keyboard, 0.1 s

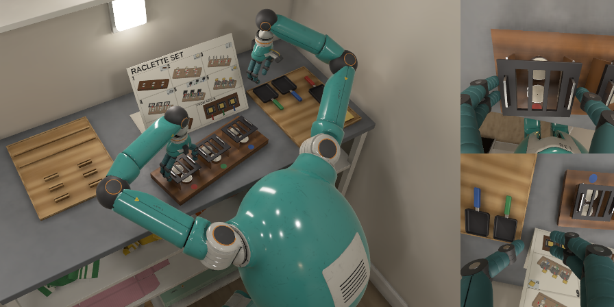R 157 1226 1409, -1 100 0, -64 0 -77, 35, tips 0 -27 145, 12 25 146, -12 25 147. L -110 1354 1082, 3 100 0, 73 -2 68, 104, tips 0 62 145, 12 -59 146, -12 -59 146. Base. Camera 1431, 3 76 65, 100 -4 0

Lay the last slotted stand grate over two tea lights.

R> d11 f17 w8 e2 x6 L> a1 r14 s1 z9 thumb 0 2 0 index 0 -2 0 middle 0 -2 0
